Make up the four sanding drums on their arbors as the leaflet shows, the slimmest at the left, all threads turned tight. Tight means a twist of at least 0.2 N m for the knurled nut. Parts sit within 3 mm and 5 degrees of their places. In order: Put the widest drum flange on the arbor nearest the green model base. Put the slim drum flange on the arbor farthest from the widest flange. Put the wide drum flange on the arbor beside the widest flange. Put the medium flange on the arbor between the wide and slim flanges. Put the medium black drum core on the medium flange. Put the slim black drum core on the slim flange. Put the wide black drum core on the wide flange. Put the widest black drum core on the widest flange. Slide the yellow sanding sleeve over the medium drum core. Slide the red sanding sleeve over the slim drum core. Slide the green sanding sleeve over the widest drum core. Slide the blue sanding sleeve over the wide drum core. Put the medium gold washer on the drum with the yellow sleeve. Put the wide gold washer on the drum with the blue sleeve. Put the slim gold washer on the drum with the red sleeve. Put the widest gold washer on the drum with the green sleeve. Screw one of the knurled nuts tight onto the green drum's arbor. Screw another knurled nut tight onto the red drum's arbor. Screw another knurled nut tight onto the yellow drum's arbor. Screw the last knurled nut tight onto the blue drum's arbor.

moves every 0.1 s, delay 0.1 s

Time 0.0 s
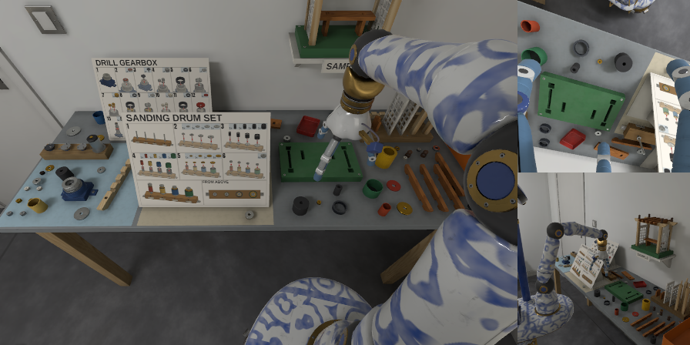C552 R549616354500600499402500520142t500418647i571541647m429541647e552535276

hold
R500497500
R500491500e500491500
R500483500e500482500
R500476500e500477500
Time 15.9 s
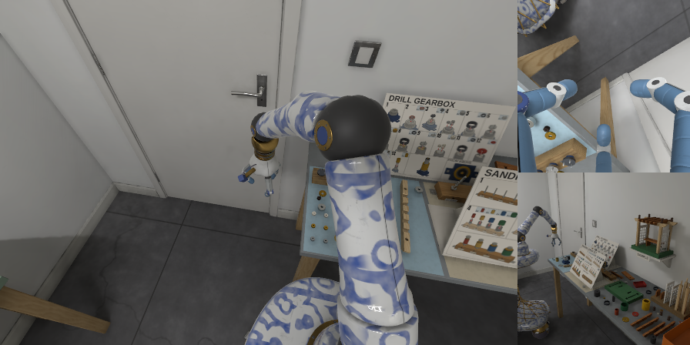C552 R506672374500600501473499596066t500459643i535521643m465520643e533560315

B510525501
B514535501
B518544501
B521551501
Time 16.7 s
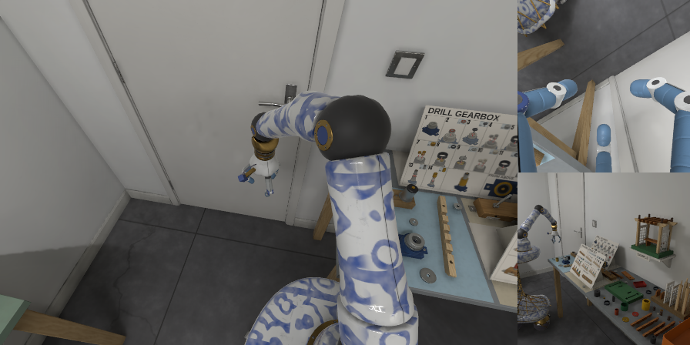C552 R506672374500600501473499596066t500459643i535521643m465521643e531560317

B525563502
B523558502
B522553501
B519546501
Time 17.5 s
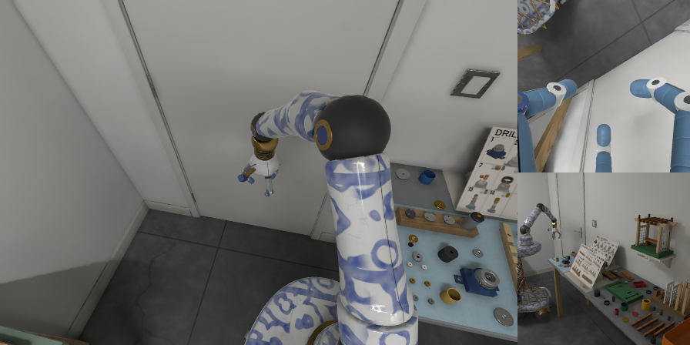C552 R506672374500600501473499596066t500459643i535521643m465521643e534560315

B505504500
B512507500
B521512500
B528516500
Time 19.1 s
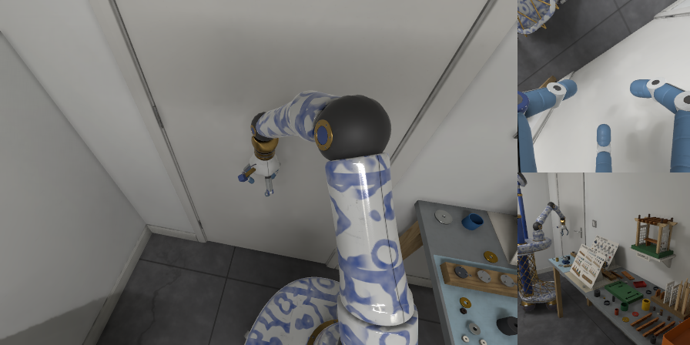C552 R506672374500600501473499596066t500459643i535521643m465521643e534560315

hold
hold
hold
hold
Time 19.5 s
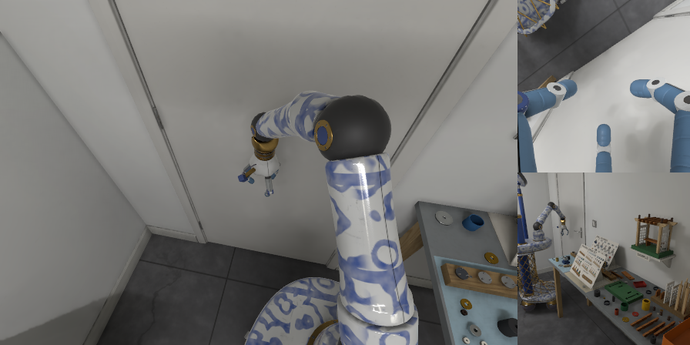C552 R506672374500600501473499596066t500459643i535521643m465521643e534560315

R513500498500501500500
R527500496500502500500
R542499494500503500500
R551499493500504500500
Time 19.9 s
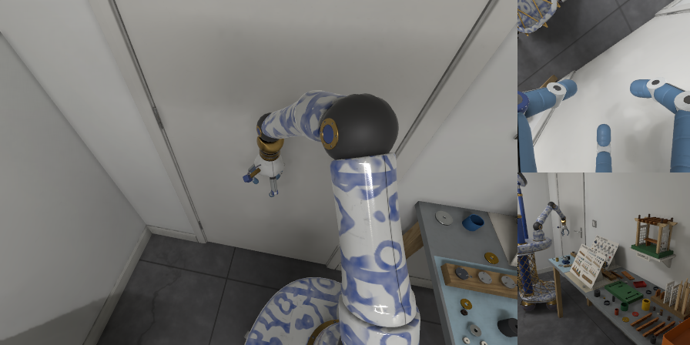C552 R513672373500600501475499597066t500459643i535521643m465521643e538557313

R556500492500505500500
R557500492500505500500
R557500492500505499500
R558500492500505499500
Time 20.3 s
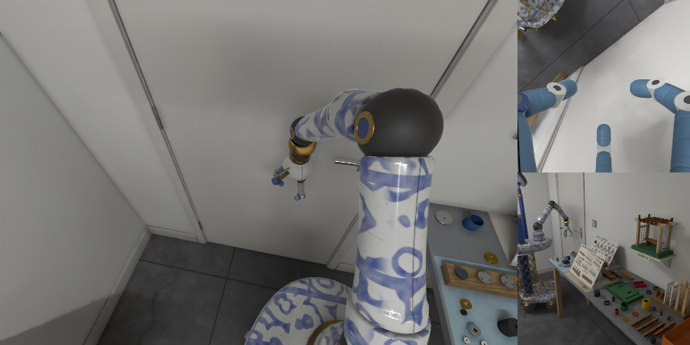C552 R536672370500600502482498598066t500459643i535521643m465520643e549554310

R558500492500505500500
R557500491500505500500
R556499492500505499500
R556499492500505499500
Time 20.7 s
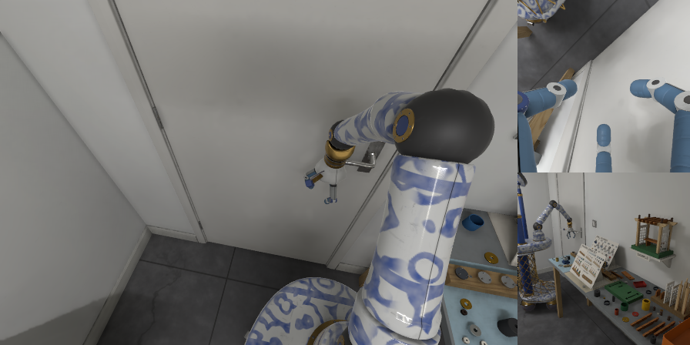C552 R561672367500600502489498599066t500459643i535521643m465520643e560553307

R556500492500504500500
R560501493500505500500
R562503495499506501500
R559502495498506501500
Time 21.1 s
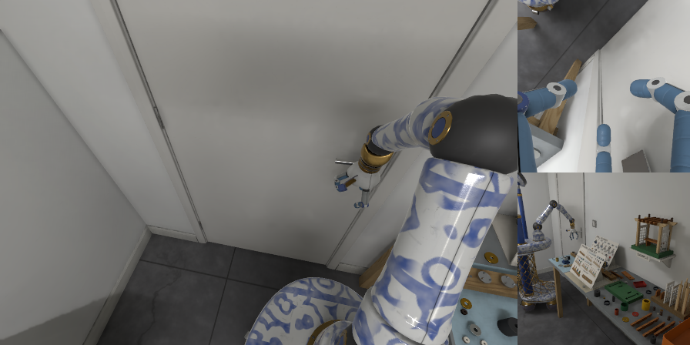C552 R584671364502600505495495600066t500459643i535521643m465520643e570553303

R558503494497506502500
R556501492498505501500
R557499491499505500500
R557499492499505500500
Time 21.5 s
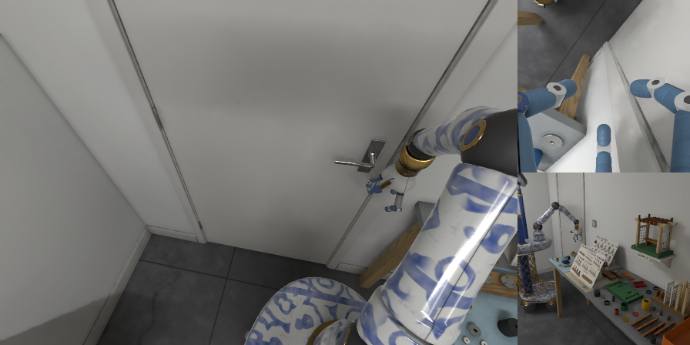C552 R608672361500600504502496600066t500459643i535521643m465521643e582558302

R557500492500505500500
R556500492501505500500
R556500493501505499500
R558500495500505499500
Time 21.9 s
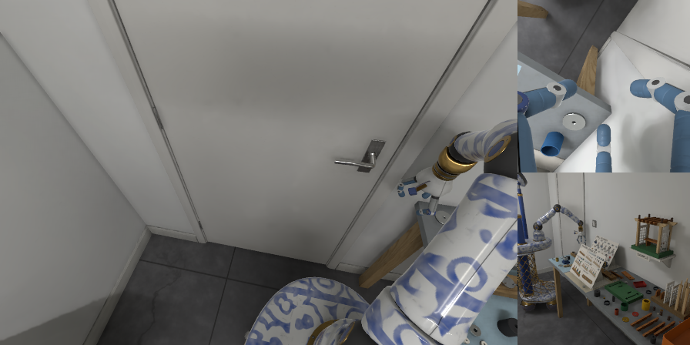C552 R632672358500600504509496599066t500459643i535521643m465521643e593565301

R556500496500504499500
R553500497501504499500
R543500498501504499500
R531500500501503499500
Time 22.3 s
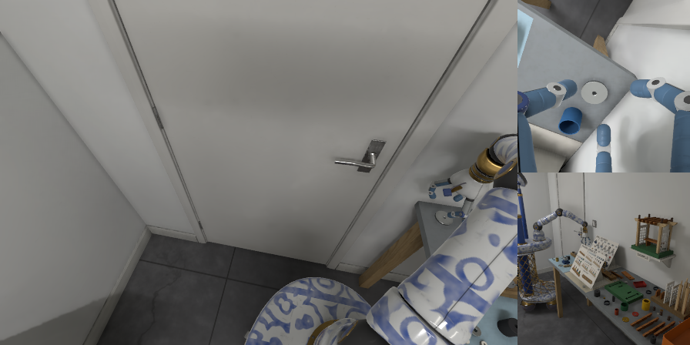C552 R655672357500600504516496599066t500459643i535521643m465521643e603577302

R516500500
R506500500
hold
R500500500500500500500
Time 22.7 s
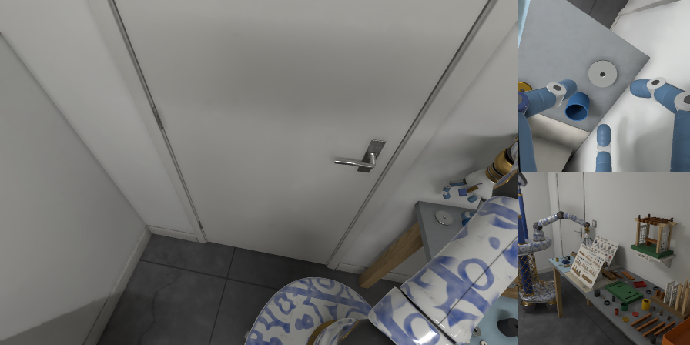C552 R662672357501600505517495598066t500459643i535521643m465521643e605581302

hold
hold
R501512502
R502525503
R502537503
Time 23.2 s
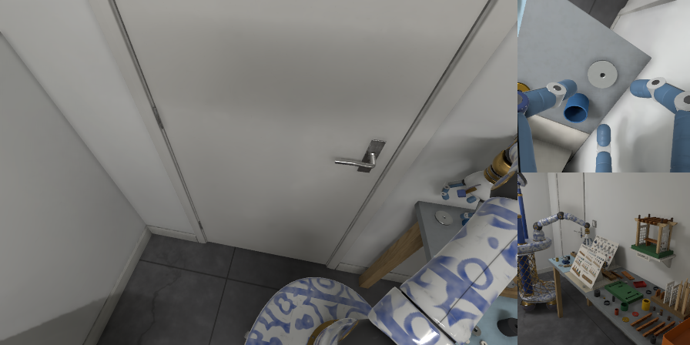C552 R662677357500600504517496598066t500459643i535521643m465521643e606584303

R502541501
R500539500
R500530500
R500520500
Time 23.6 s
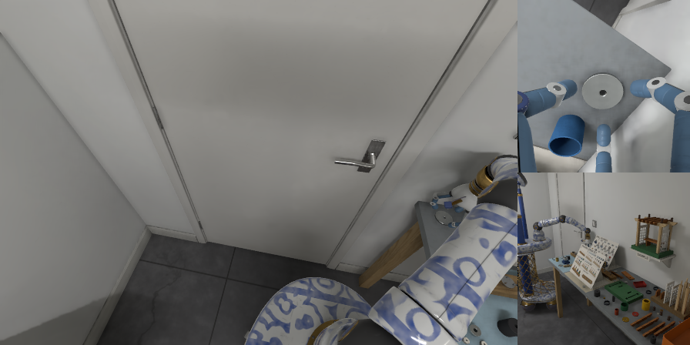C552 R662692358500600504517496598066t500459643i535521643m465521643e609594305

R500513500
R500506500
hold
hold
R500505500t500505495i496497494m504497494
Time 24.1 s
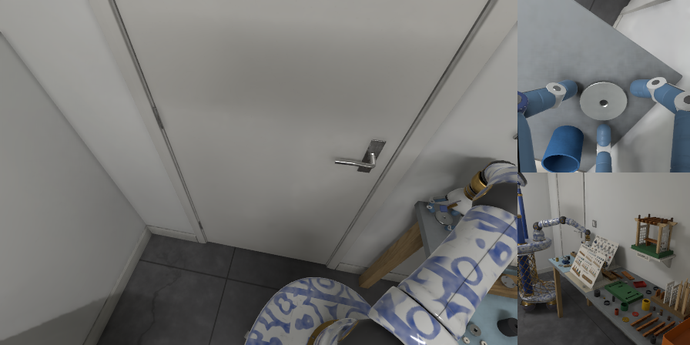C552 R662695358501600504518496598066t500459643i535521643m465521643e609595306

R500507501t500506493
R500507501i496498494m504498494
R500506501i496498494m504498494
R500505500i496498495m504498495
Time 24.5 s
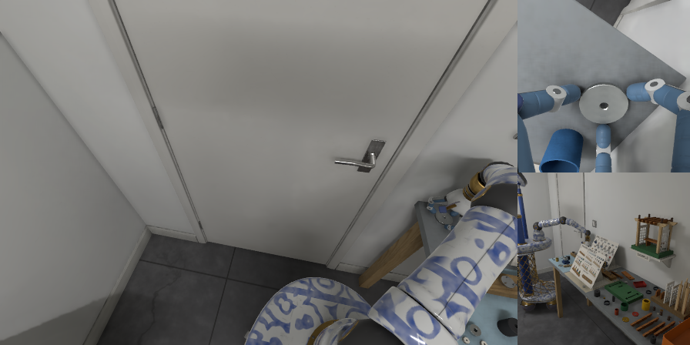C552 R662697357501600504517496598054t500465636i530517637m470517637e609597306

R500505501t500501500i496498497m504498497
R500505501t500502499i496498499m504498499
R500505501t500503498i501500500m499500500
Rt500504498m500501500
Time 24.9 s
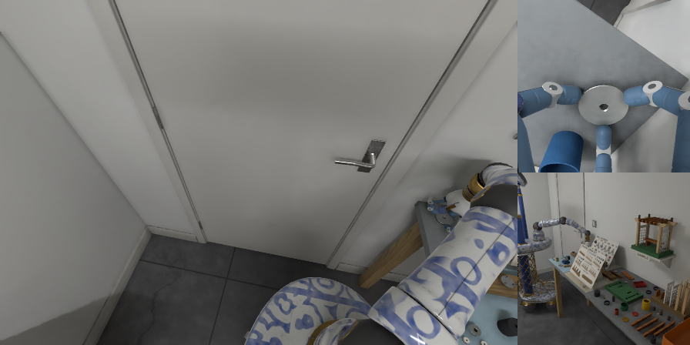C552 R663697358501600504517496598049t500466634i527515632m472515633e610597306

Rt500501502i497499500m503499499
Rt500503502i493497498m506497498
R499503501t500502502
hold
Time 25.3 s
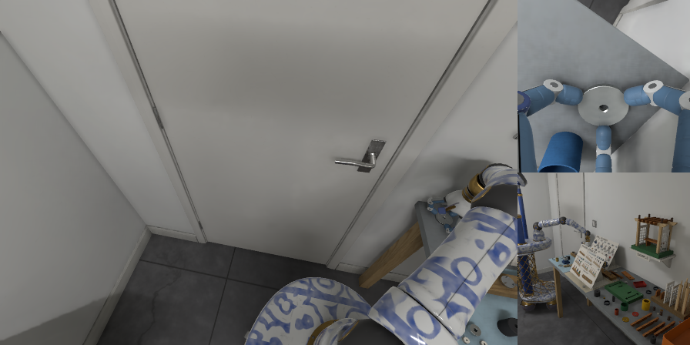C552 R663698358501600504517496598048t500467634i527515632m472516632e610597306

Rm506497498
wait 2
R499500501
R499495500
R499485500
R500475500t500503499
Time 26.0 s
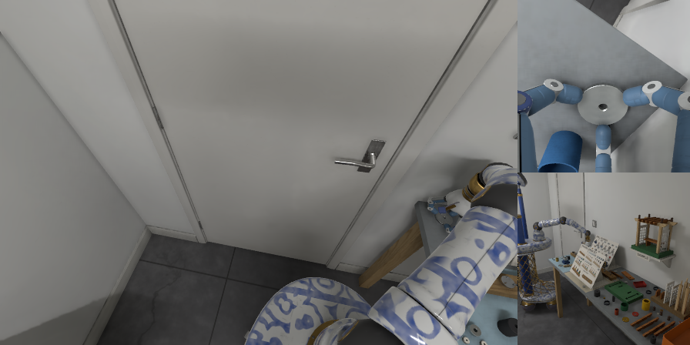C552 R662696357501600504517496598047t500467635i527515632m473515633e609595305

R500464500i495498498m505498498
R499456500
R498450499500501500500
R495450499t500504498
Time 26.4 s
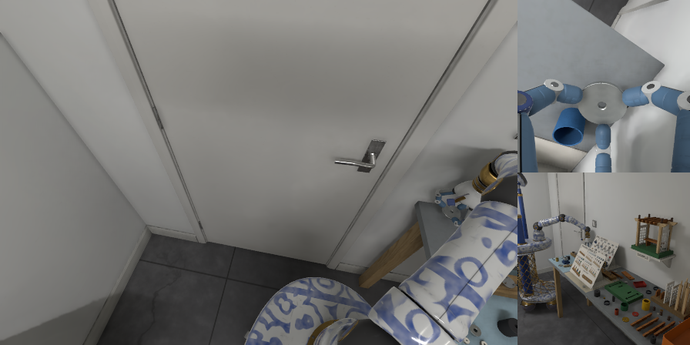C552 R662680358501600505517495598047t500467635i527515632m473515633e606584303

R488452498
R482454497499501501500
R475455497
R471457498500501500500
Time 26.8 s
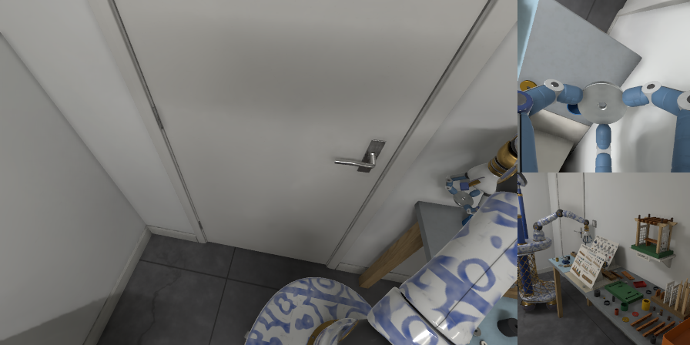C552 R657660357501600505519495598047t500467635i527515632m473515633e599570299

R470456499500502500500
R471455500
R472455501
R472454502499501501500
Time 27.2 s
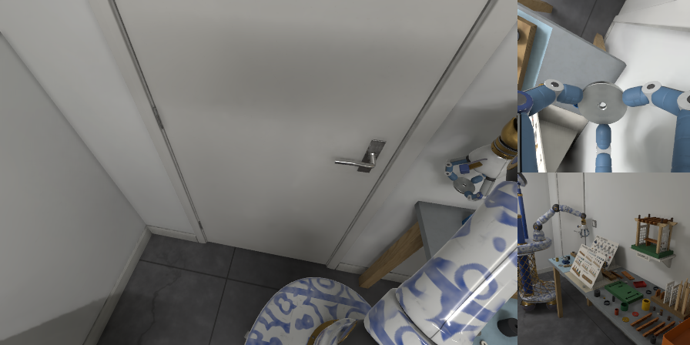C552 R644642356502600505521495598047t500467635i527515632m473515633e589557295

R472454502
R472454502500501501500
R472455502500501501500
R474457502
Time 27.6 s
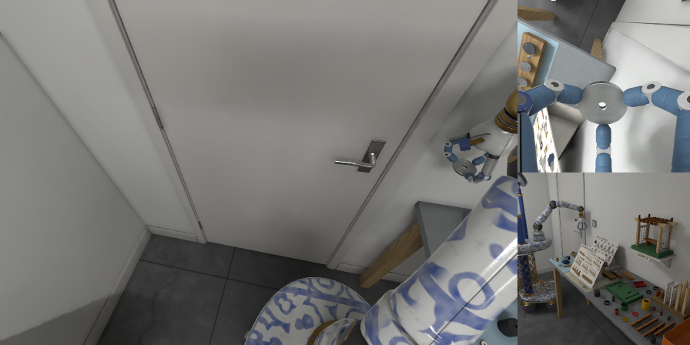C552 R632622357502600505522495597047t500467635i527515632m473515633e580549291

R479466502499501501500
R486476501
R492487501
R497495501500500500500
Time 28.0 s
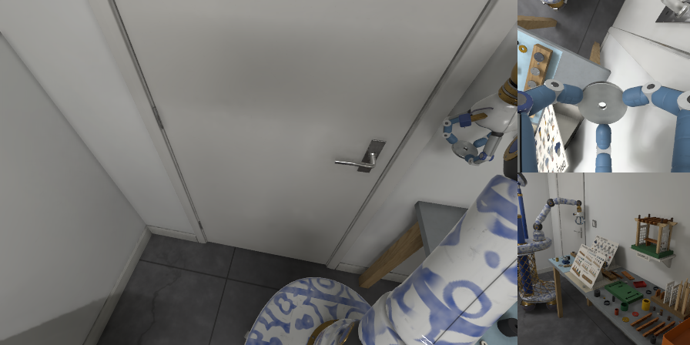C552 R625610357501600504523496597047t500467635i527515632m473515633e576546289

hold
hold
hold
B497498500
B492494500
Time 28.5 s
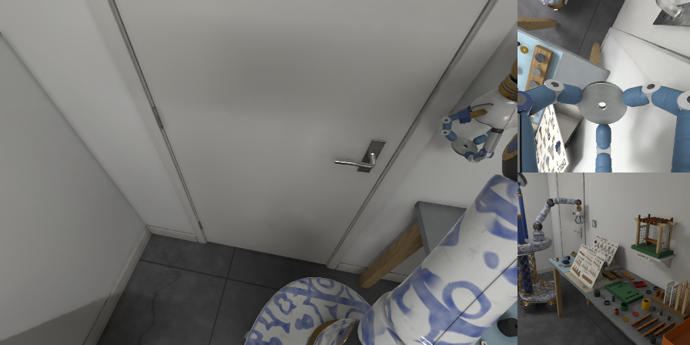C552 R624609357501600504523496597047t500467635i527515632m473515633e576546289

Ri495499499m504498499 B485489500
B479485500
R501500499 B473482500
B468478500
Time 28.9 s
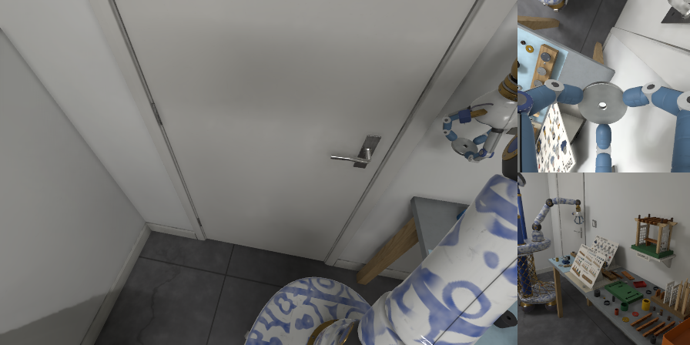C552 R624609357501600504523496597047t500467635i526516633m473516633e576546287

B463475500
B461473500
B458471500
B456469500
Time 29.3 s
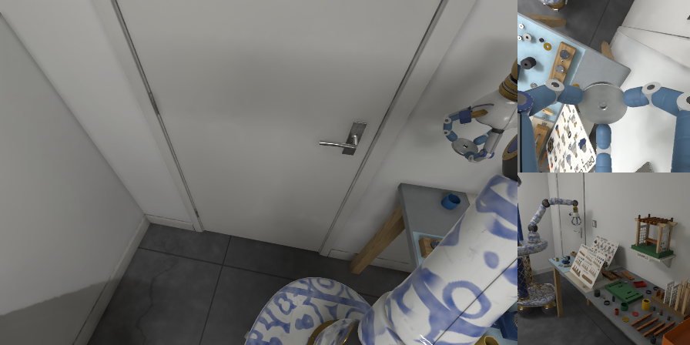C552 R625609357501600504523496597047t500468635i526516633m473516633e577546287

B455468500
R500499499 B457470500
B457470500
Ri496497498m505498498 B459472499
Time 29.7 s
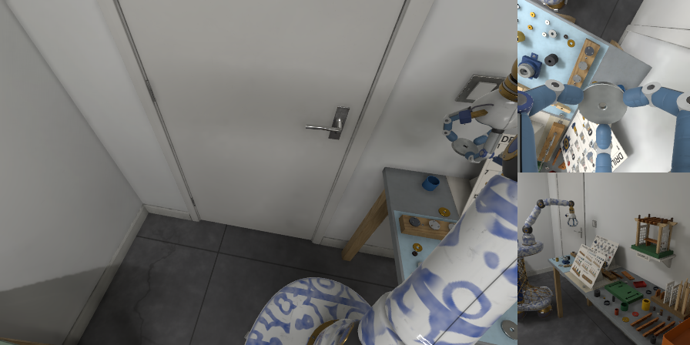C552 R624609357501600504523496597047t500468635i526516633m473516633e577546286

B462474499
B467477500
B472480501
B478484500
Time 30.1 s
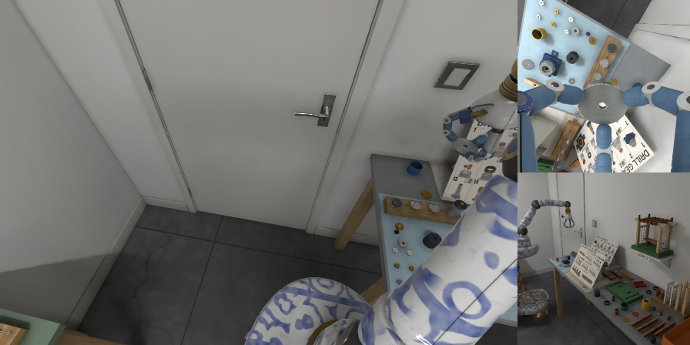C552 R624609357501600504523495597047t500467635i526515633m473516633e576546288

B483489500
B489493500
B496497500
B499497500
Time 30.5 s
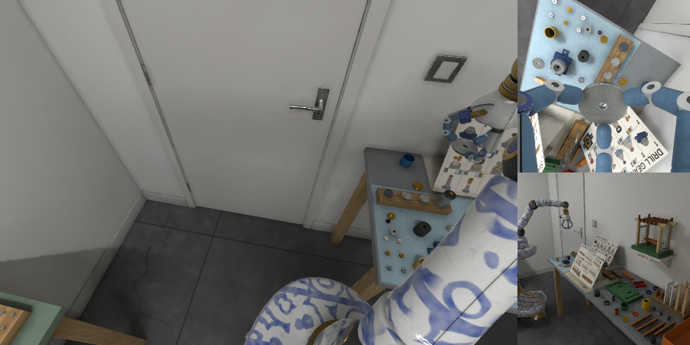C552 R624609358501600505523495597047t500467635i526515633m473516633e576546290

B500494500
B500490500
B500486499
B500481499
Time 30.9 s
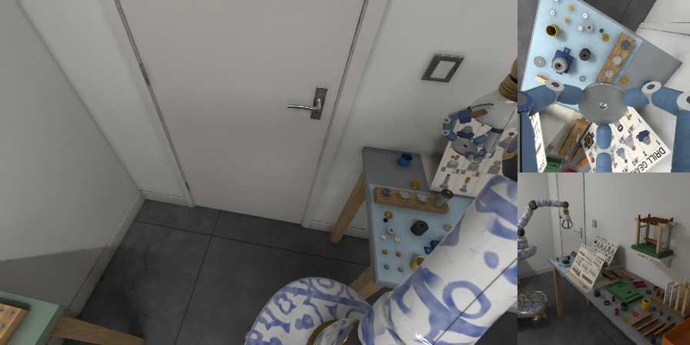C552 R624609357501600504523496597047t500467635i526515633m473516633e577546289

B500478500
B500473500
B500470499
B499466499
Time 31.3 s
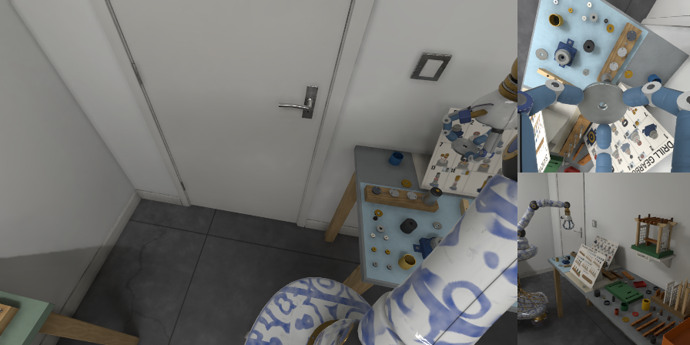C552 R625609357501600504523496597047t500467635i526515633m473516633e578546289

B499463499
B499459500
B499456500
B499453499
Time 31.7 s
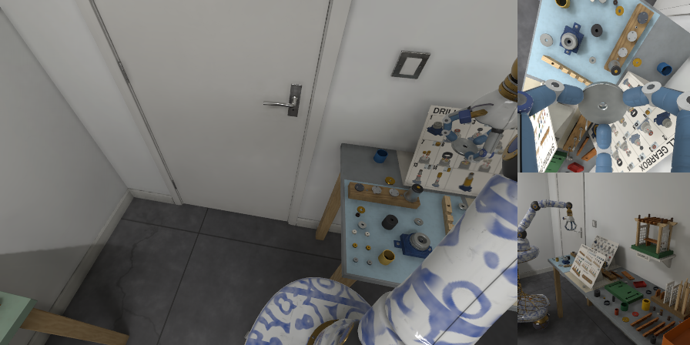C552 R624609357501600504523496597047t500467635i526515633m473516633e578546288

B499451499
B499449499
B499446499
B499443499
